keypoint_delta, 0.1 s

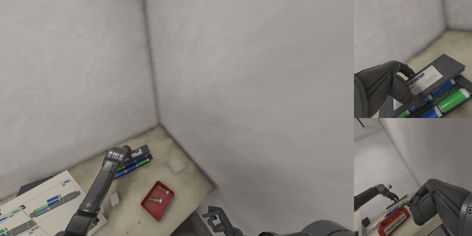R 111 619 96, -98 8 16, 12 -34 93, 0, tips 17 37 68, 15 37 103, 5 36 63, -8 34 56, -19 33 50. L -278 640 380, 13 99 9, 51 1 -86, 53, tips 13 -7 105, 20 -73 105, 5 -73 105, -8 -34 48, -18 -34 44. Base. Camera 703, 0 67 75, 100 0 0

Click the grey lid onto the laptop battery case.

R500500500t500501500i500501500m500500500r500500500l500499501 L502505472492500511508501486t502477496i499512499m500512498r500500500l500499499 B500500500
